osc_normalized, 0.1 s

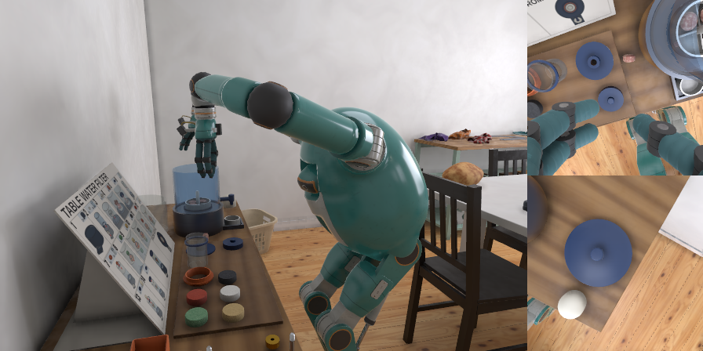R 518 -324 223, 14 9 -99, 53 -85 0, 126, tips 0 -94 133, 12 93 135, -12 93 134. L 480 99 234, -2 0 -100, -36 -93 0, 28, tips 0 24 145, 12 -21 146, -12 -22 146. Base. Camera 515 1054 438, -19 -95 -23, -98 20 -2

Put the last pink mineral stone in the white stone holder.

[0.000, 0.000, 0.000, 0.000, 0.000, 0.000, -1.00, 0.000, 0.000, 0.000, 0.000, 0.000, 0.000, 0.000, 0.000, 0.000, 0.007, -0.010, -0.010, 0.003, 0.015, 0.113, 0.42, 0.000, 0.000, 0.000, 0.000, 0.000, 0.000, 0.000, 0.000, 0.000, 0.000, 0.000, 0.000]
